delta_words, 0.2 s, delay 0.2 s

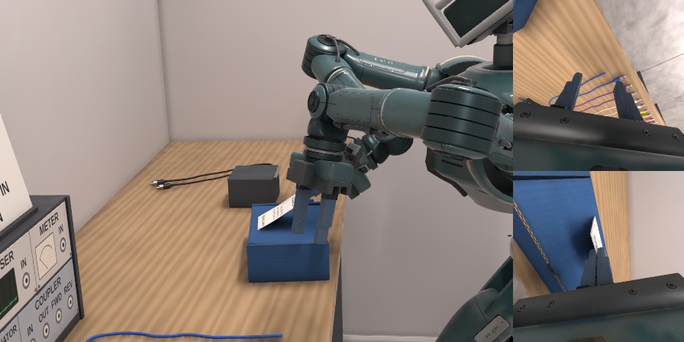R 68 463 1434, -84 53 2, -53 -85 2, 0. L 64 442 1171, -21 97 -14, 55 -1 -84, 50. Base. Camera 595, -1 28 96, 100 5 0

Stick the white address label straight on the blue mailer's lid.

R right 11 down 34 tipaway 0 close 1 L right 0 B500500500
